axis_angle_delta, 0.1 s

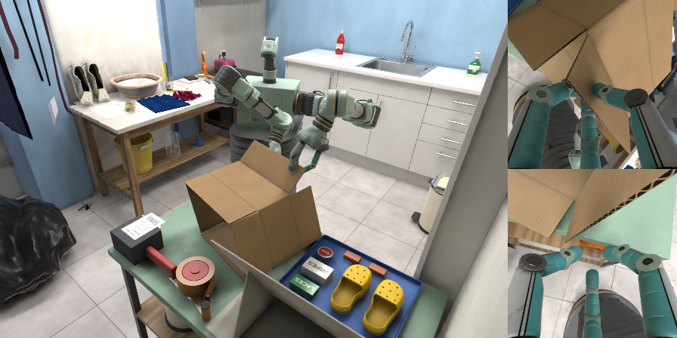R 438 77 856, 65 -19 -74, -52 -82 -25, 30, tips 0 -23 147, 20 12 147, -20 11 147. L 629 233 1026, 28 -43 -86, 75 -46 48, 3, tips 0 8 146, 12 -7 143, 0 -7 144. Base. Camera 1539 356 1544, -83 -23 -50, -28 96 1

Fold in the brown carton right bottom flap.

right position: 2.7 1.9 -0.8; rotation: 0.44 -0.48 0.76 9.9; gripper: 3.0; thumb: 0.0 -0.1 0.0; index: 0.0 0.0 0.0; middle: 0.0 0.0 0.0
left position: 0.0 0.0 0.0; rotation: 0.77 0.40 0.50 0.2; gripper: 0.0; thumb: 0.0 -1.2 -0.6; index: -0.8 0.4 -0.4; middle: 0.7 1.4 -0.8
base: 0.0 0.0 0.0
